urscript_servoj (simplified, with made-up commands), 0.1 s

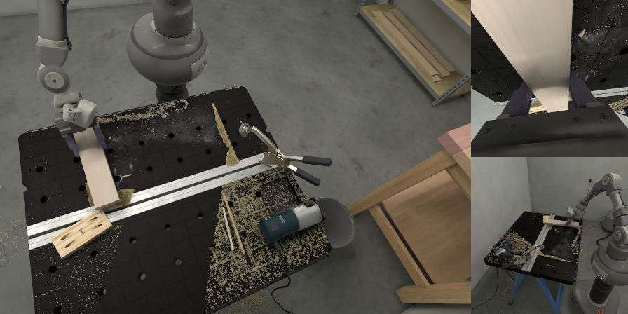R joints 107 47 17 103 35 20 -91, 79 -554 54, 37 -28 -89, 60 80 0, 64. Torso joints 106. Camera 554 -780 823, -8 48 -87, 89 43 16
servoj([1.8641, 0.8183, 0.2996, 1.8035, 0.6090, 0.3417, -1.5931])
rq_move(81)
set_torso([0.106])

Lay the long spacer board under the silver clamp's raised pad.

servoj([1.7861, 0.7781, 0.3676, 1.9246, 0.6718, 0.1934, -1.5341])
rq_move(108)
